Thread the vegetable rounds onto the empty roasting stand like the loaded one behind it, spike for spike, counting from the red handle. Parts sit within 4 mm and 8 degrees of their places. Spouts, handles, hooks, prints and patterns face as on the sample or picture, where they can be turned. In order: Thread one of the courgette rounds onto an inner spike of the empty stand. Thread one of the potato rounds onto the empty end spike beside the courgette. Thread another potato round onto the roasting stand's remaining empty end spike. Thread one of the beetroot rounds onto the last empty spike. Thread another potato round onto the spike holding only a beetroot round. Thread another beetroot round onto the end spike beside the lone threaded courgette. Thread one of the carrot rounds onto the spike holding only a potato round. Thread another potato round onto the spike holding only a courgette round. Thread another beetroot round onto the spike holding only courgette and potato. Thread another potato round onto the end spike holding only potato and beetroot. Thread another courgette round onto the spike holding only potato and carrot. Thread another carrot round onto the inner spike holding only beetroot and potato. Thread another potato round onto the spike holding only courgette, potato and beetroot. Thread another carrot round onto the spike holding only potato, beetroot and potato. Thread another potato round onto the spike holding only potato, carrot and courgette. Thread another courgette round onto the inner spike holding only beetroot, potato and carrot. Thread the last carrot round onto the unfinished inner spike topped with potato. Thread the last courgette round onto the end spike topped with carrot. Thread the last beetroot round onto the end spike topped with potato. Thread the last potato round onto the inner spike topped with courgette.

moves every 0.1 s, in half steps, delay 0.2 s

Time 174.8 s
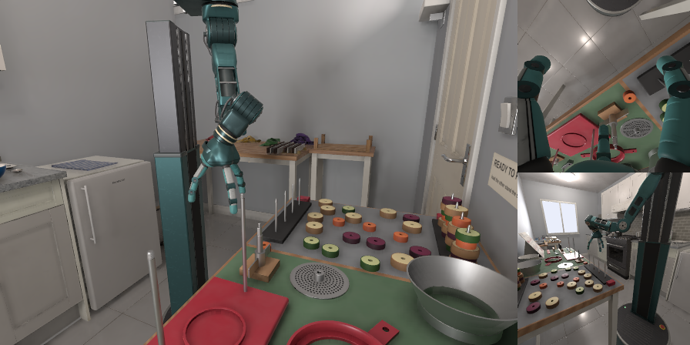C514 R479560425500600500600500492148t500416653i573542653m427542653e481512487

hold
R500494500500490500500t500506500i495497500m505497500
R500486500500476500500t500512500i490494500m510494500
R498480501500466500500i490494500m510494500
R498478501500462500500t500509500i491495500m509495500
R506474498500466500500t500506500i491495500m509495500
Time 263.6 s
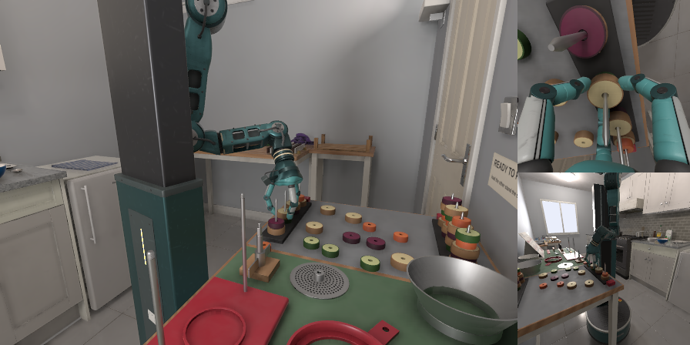C514 R524580449500600500469500595044t500472652i527515652m473515652e453522454

R500502500t500499500i501501500m499501500
R500498500t500498500m499501500
R500480500t500494500i504503500m496503500
R502460499t500492500i506503500m494503500
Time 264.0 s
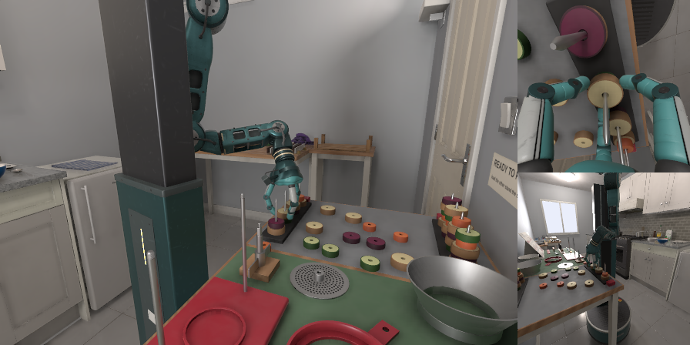C514 R524580449500600500469500595049t500469652i529517652m471517652e453522454

R507436486i505503500m496502500
R515424469i502501500
R530434443
R546454424
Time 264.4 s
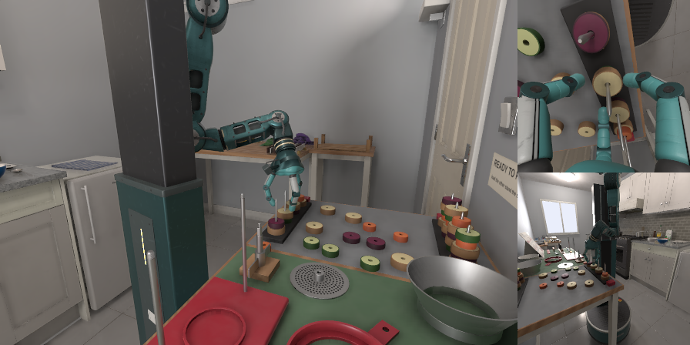C514 R525568446500600500468500595061t500462652i534520652m467519652e455522455

R565480419
R578500422
R590516436
R597524454
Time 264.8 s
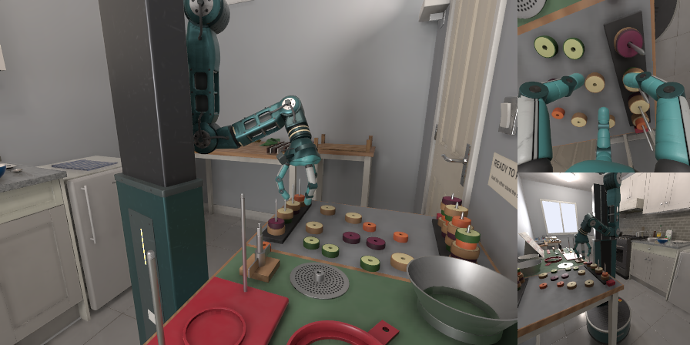C514 R537562431500600501468499595061t500461652i534520652m467519652e469523457

R602534471
R599544486
R585558498
R565566505
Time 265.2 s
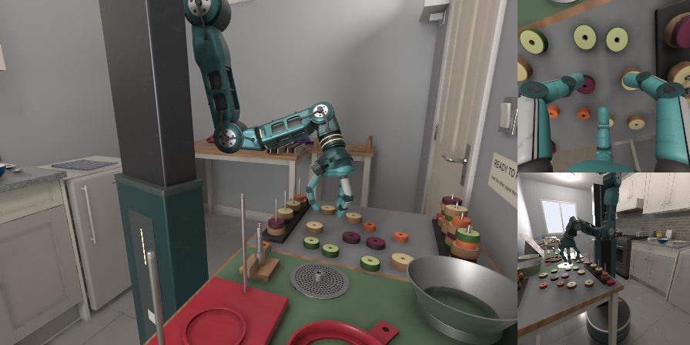C514 R557569423499600500468499595061t500461652i534520652m467519652e488522453

R536560506
R514546504
R501524502
R498508501
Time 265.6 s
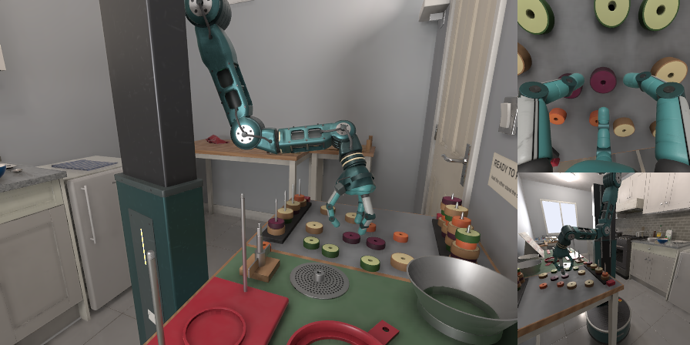C514 R567581424499600500468500595061t500461652i534520652m467519652e496519452

hold
hold
R500516500t500502500i498499500m502499500
R500530500t500504500i496498500m504498500
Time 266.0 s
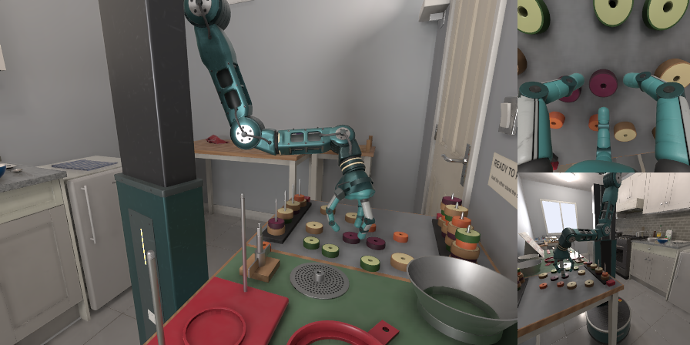C514 R567582424500600500468500595061t500461652i534520652m467519652e496519453

R500526500
R500514500t500504500i496498500m504498500
Rt500504500i496498500m504498500
Ri496498500m504498500
